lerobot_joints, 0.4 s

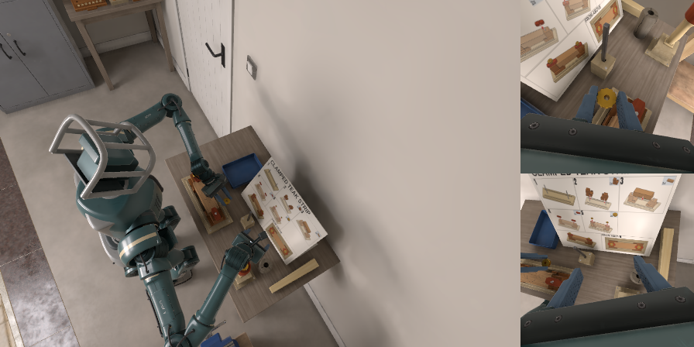R joints 115 99 -97 129 -87 69 10, 398 -353 1101, 57 24 -79, 38 -92 -1, 82. L joints 87 22 -107 115 -132 38 45, 396 -98 942, 27 -65 -71, -93 -37 -1, 31. Torso joints 416. Base. Camera 172 -546 2189, 31 35 -88, 86 -50 10
{"right_j1.pos": 115.4, "right_j2.pos": 98.7, "right_j3.pos": -97.0, "right_j4.pos": 129.3, "right_j5.pos": -87.2, "right_j6.pos": 68.7, "right_j7.pos": 10.0, "right_grip.pos": 74, "left_j1.pos": 87.2, "left_j2.pos": 21.9, "left_j3.pos": -106.9, "left_j4.pos": 114.9, "left_j5.pos": -131.9, "left_j6.pos": 37.9, "left_j7.pos": 45.3, "left_grip.pos": 28, "t1.pos": 416.1, "forward.pos": 0.0, "left.pos": 0.0, "turn_left.pos": 0.0}

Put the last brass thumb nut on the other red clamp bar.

{"right_j1.pos": 117.3, "right_j2.pos": 98.8, "right_j3.pos": -98.6, "right_j4.pos": 129.3, "right_j5.pos": -87.3, "right_j6.pos": 69.1, "right_j7.pos": 10.1, "right_grip.pos": 74, "left_j1.pos": 87.5, "left_j2.pos": 15.1, "left_j3.pos": -110.0, "left_j4.pos": 115.2, "left_j5.pos": -130.8, "left_j6.pos": 33.4, "left_j7.pos": 40.5, "left_grip.pos": 0, "t1.pos": 415.0, "forward.pos": 0.0, "left.pos": 0.0, "turn_left.pos": 0.0}
